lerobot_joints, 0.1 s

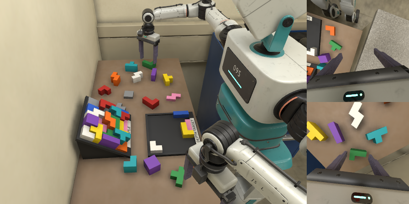R joints 61 93 -68 86 92 -83 129, 347 -607 58, 0 0 -100, 70 -72 0, 86. L joints 96 72 -85 132 99 -97 80, 329 282 138, 0 0 -100, -34 94 0, 128. Torso joints 381. Base. Camera 526 560 778, -13 -73 -67, -99 17 1
{"right_j1.pos": 60.8, "right_j2.pos": 93.4, "right_j3.pos": -67.9, "right_j4.pos": 86.2, "right_j5.pos": 92.2, "right_j6.pos": -83.2, "right_j7.pos": 128.8, "right_grip.pos": 68, "left_j1.pos": 96.1, "left_j2.pos": 71.9, "left_j3.pos": -85.0, "left_j4.pos": 131.5, "left_j5.pos": 98.6, "left_j6.pos": -96.9, "left_j7.pos": 80.2, "left_grip.pos": 100, "t1.pos": 380.6, "forward.pos": 0.0, "left.pos": 0.0, "turn_left.pos": 0.0}

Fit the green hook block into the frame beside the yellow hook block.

{"right_j1.pos": 59.0, "right_j2.pos": 92.8, "right_j3.pos": -69.4, "right_j4.pos": 85.7, "right_j5.pos": 92.3, "right_j6.pos": -79.8, "right_j7.pos": 128.7, "right_grip.pos": 68, "left_j1.pos": 96.1, "left_j2.pos": 72.0, "left_j3.pos": -85.0, "left_j4.pos": 131.5, "left_j5.pos": 98.6, "left_j6.pos": -96.9, "left_j7.pos": 80.2, "left_grip.pos": 100, "t1.pos": 380.5, "forward.pos": -0.1, "left.pos": 0.0, "turn_left.pos": 0.0}
